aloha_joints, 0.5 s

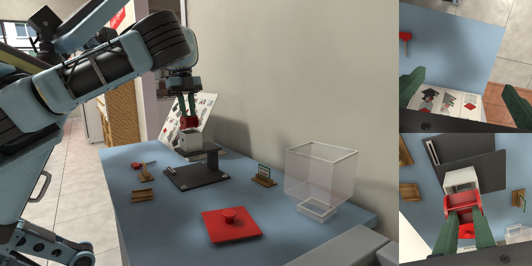R joints 146 23 -100 92 -74 105 -24, 510 -139 218, 0 -28 -96, 100 0 -1, 21. L joints 22 127 44 124 -42 92 -128, 333 276 315, 0 0 -100, 0 100 0, 110. Torso joints 348. Base. Camera 207 -829 338, 43 87 -24, 89 -45 -4
[0.392, 2.219, 0.762, 2.157, -0.741, 1.602, -2.232, 1.00, 2.544, 0.397, -1.738, 1.603, -1.285, 1.828, -0.419, 0.19, 0.348, 0.000, 0.000, 0.000]

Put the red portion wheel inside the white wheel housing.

[0.392, 2.219, 0.762, 2.158, -0.741, 1.602, -2.232, 1.00, 2.535, 0.414, -1.743, 1.620, -1.296, 1.818, -0.419, 0.22, 0.348, 0.000, 0.000, 0.000]
